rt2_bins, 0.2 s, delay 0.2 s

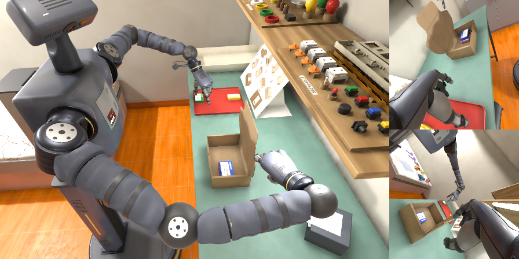R 595 -183 1070, 5 58 -81, -49 72 49, 32, tips 15 14 125, 15 80 126, 6 44 74, -10 40 66, -22 39 59. L 446 360 969, 0 1 -100, -56 83 1, 61, tips 15 5 125, 15 -98 125, 6 -44 74, -10 -40 66, -21 -39 59. Base. Camera 379 -629 1664, 2 74 -68, 100 -6 -4

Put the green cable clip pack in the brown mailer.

0 128 128 128 128 128 128 169 128 128 128 128 128 128 128 128 128 128 128 128 128 128 128 126 154 125 127 128 99 94 128 128 128 128 128 128 128 128 128 128 128 128 128 128 128 128 128 128
